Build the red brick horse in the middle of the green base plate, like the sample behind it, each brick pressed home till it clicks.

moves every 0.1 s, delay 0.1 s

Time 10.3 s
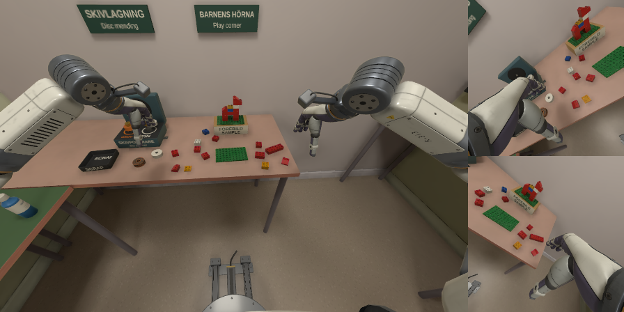C543 R556574348500600500493500600096t515488623i521606624m504606625r487607622l472604602e627557289 L427575359500600500508500400096t515512623i521394624m504394625r487393622l472396602e377562281 E496543

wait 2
Li501500500r500511501l500502501
Li502500500m501500500r500542494l502524507
Li502500500m502500500r502563467l506554496
Lr503551448l507561468
Ll505539455
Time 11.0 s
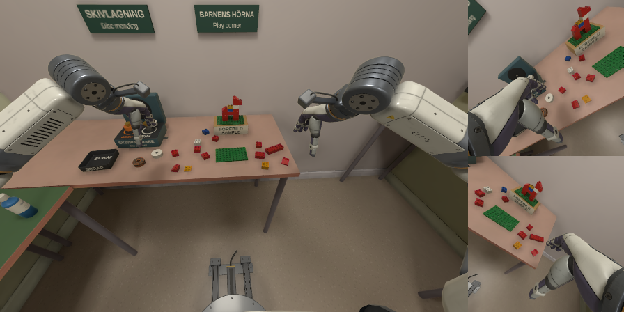C543 R556574348500600500493500600096t515488623i521606624m504606625r487607622l472604602e627557289 L427575359500600500508500400096t515512623i523394624m506394625r489457591l477450598e377562281 E496543

Ll501512464
Ll500500486
Lr500499495l501500495
Ll501499497 B501500495
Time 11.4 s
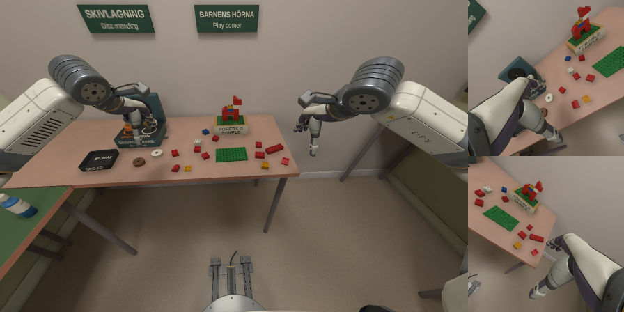C543 R556574348500600500493500600096t515488623i521606624m504606625r487607622l472604602e627557289 L427575359500600500508500400096t515512623i523394624m506394625r490460569l479462563e377562281 E496543

Lr500500498l501500498 B505500483
Lr500500499l500499499 B510500467
Ll500499499 B515500452
B519501440
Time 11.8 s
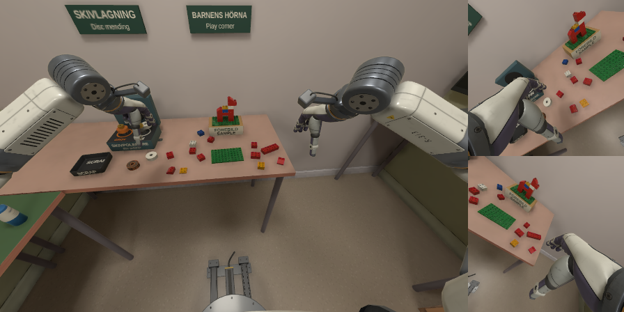C543 R556574348500600500493500600096t515488623i521606624m504606625r487607622l472604602e628557289 L428575359500600500508500400096t515512623i523394624m506394625r490460567l479461560e377562281 E496543

B521502433
B521503430
B519504433
B517504440
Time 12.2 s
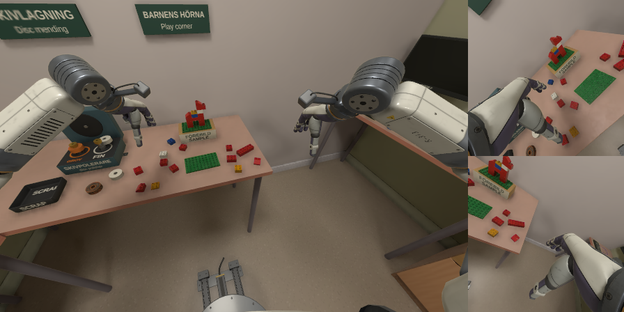C543 R556574348500600500493500600096t515488623i521606624m504606625r487607622l472604602e629557286 L428575359500600500508500400096t515512623i523394624m506394625r490460566l479461560e378562284 E496543

B514503451
B509503465
B504502482
hold
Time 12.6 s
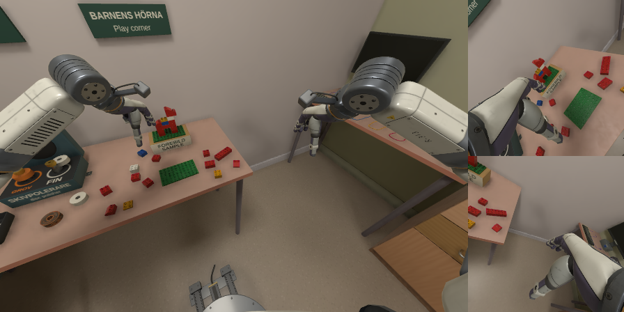C543 R556574348500600500493500600096t515488623i521606624m504606625r487607622l472604602e627557288 L427575359500600499508499400096t515512623i523394624m506394625r490460566l479461560e376562280 E496543

hold
hold
hold
hold
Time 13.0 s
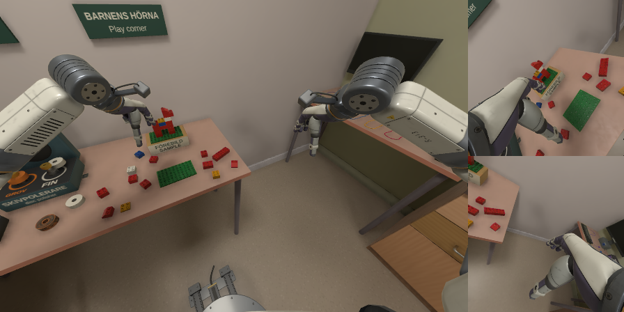C543 R556574348500600500493500600096t515488623i521606624m504606625r487607622l472604602e627557289 L427575359500600500508500400096t515512623i523394624m506394625r490460566l479461560e377562281 E496543

E510498
E535494
E566490
E589486
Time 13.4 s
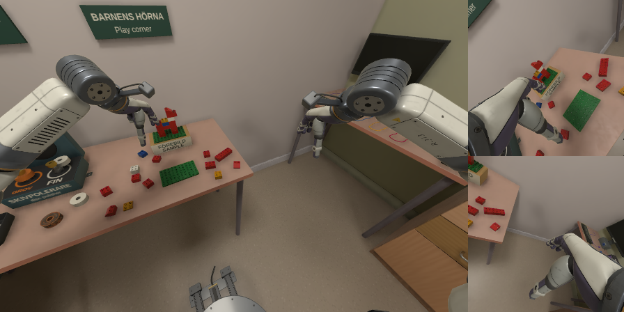C542 R565574344500600500500500600096t515488623i521606624m504606625r487607622l472604602e631557279 L437575364500600500500500400096t515512623i523394624m506394625r490460566l479461560e381562290 E500543

E593485
E575488
hold
hold
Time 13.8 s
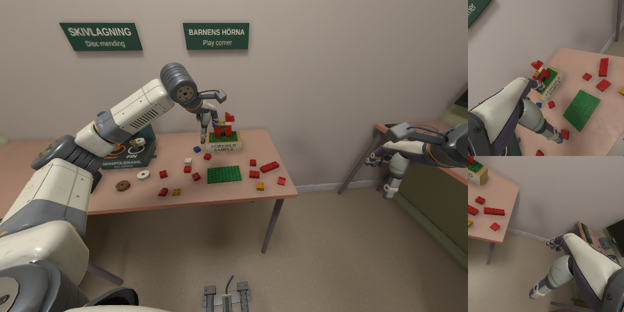C539 R601575314500600500535500594096t515488623i521606624m504606625r487607622l472604602e640559230 L488576378500600500465500406096t515512623i523394624m506394625r490460566l479461560e409563328 E521539

hold
hold
hold
hold
hold
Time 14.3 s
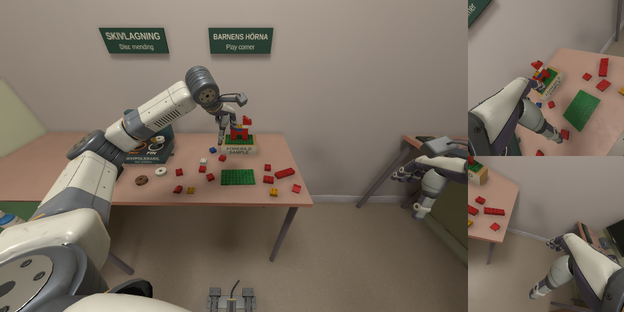C539 R604575310500600500539500592096t515488623i521606624m504606625r487607622l472604602e640559224 L495576378500600500461500408096t515512623i523394624m506394625r490460566l479461560e413563332 E523539

Le503504501
Le508515502
Le514525503
Le518530503
L500500500e520531502
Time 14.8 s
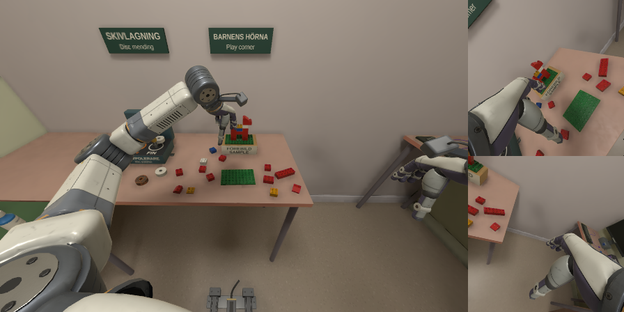C539 R604575310500600500539500592096t515488623i521606624m504606625r487607622l472604602e640559224 L495576378500600500461500408096t515512623i523394624m506394625r490460566l479461560e418571333 E523539

Le524529502
Le526529501
Le528529500
Le528526499
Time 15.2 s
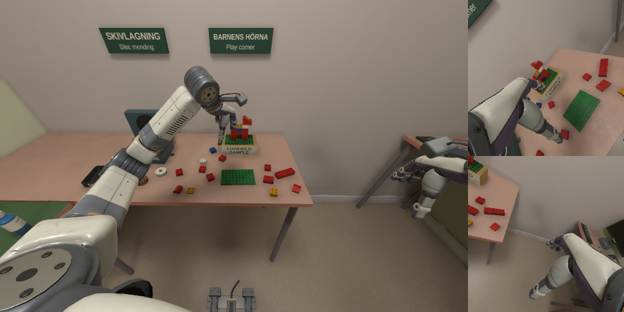C539 R604576310500600500539500592096t515488623i521606624m504606625r487607622l472604602e640559224 L495576378500600500461500408096t515512623i523394624m506394625r490460566l479461560e428583333 E523539

hold
Le509507500
hold
hold
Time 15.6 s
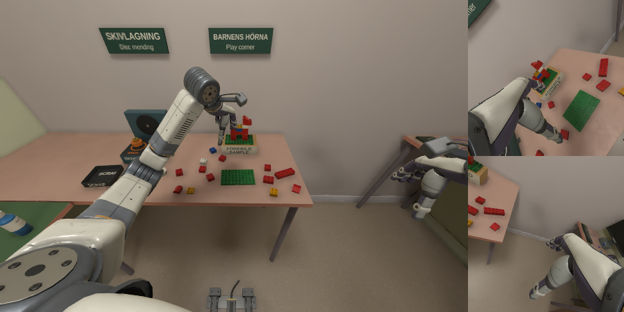C539 R604575310500600500539500592096t515488623i521606624m504606625r487607622l472604602e640559224 L495576378500600500461500408096t515512623i523394624m506394625r490460566l479461560e433587333 E523539

hold
R501499499 L501500501t500499500i500501500m500501500
R505496491 L505501502t500488501i500515501m500512500
R510491481 L511502504500499500500e502494503
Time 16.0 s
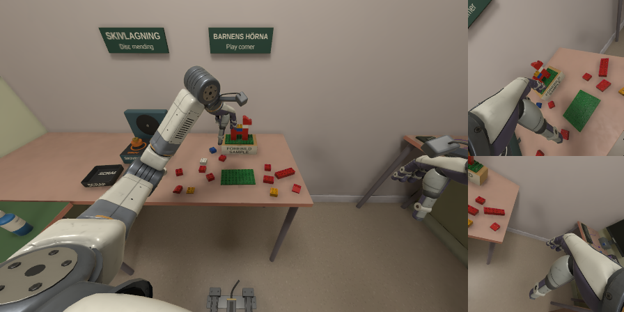C539 R605574307500600500539500592096t515488623i521606624m504606625r487607622l472604602e641558223 L496577379500600500461500408088t515506624i523404626m506401625r490460566l479461560e433587333 E523539

R517485469 L519509506500498500500t500486501i501513500m500512500e503493503
R522480460 L524516508500497500500t500489500i501511500m500512500e508498502
R524478455 L530525510500496500500t500488500i500512500m500512500
R525477454 L535532512500495500500t500487500i500511500m500512500
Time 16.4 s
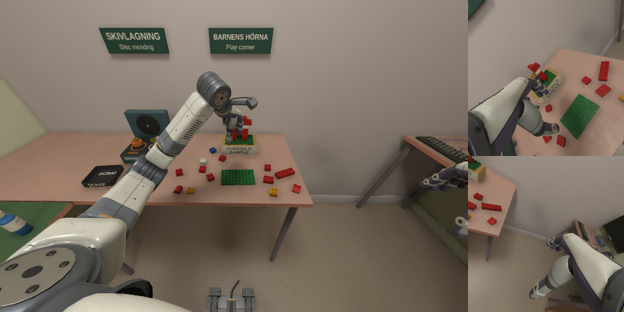C539 R613568294500600500539500592096t515488623i521606624m504606625r487607622l472604602e641555206 L504582382500600499465499406062t515492624i524417625m506414625r490460566l479461560e437587334 E523539

R524477454 L538536513500494500500t500495500i500505500m500506500
R524478456 L539538514501493500500t500497500i500503500m500505500
R520482463 L539538514501493500500t500497500m500504500
R515487473 L539538514501493500500
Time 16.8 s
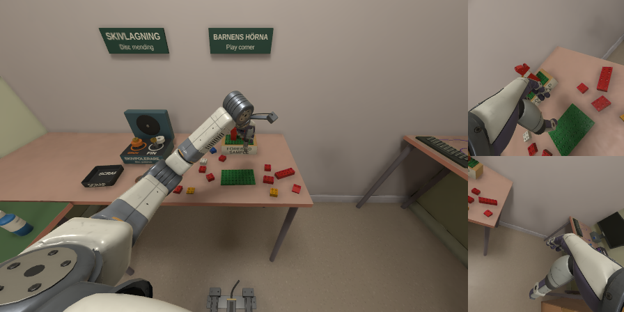C539 R622560277500600501539500592096t515488623i521606624m504606625r487607622l472604602e637553187 L519597388500600500473499404048t515485624i524423625m506422625r490460566l479461560e448591334 E523539

R508493486 L539538514500494500500t500494499i500504499m500503499r500500499
L539538514500494500500t500500499i500501500m500501500r499500500
L535536512501494499500t499500500i500499500r499500500
L531532511501495499500t500501500r500500501
